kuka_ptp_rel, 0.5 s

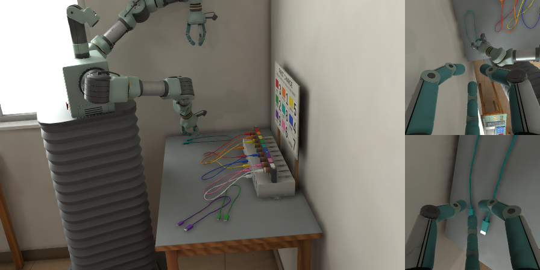R joints 79 -8 -122 69 72 -39 -121, 540 187 55, 33 41 -85, -53 -67 -52, 23, tips 0 -20 146, 17 10 146, -17 10 147. L joints 129 10 -132 43 -84 123 -110, 600 179 528, 0 0 -100, 0 -100 0, 30, tips 0 23 147, 20 -11 147, -20 -11 147. Torso joints 443. Camera -118 -1737 902, 32 86 -39, 93 -37 -7

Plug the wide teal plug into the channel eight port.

R: PTP_REL {A1 -6.50, A2 -2.25, A3 3.36, A4 -11.05, A5 3.45, A6 0.92, A7 -11.71}
R: GRIP(23.3)
L: PTP_REL {A1 -0.02, A2 0.16, A3 0.14, A4 0.39, A5 0.04, A6 -0.33, A7 0.40}
L: GRIP(30.5)
SET_torso({t1 1.2})
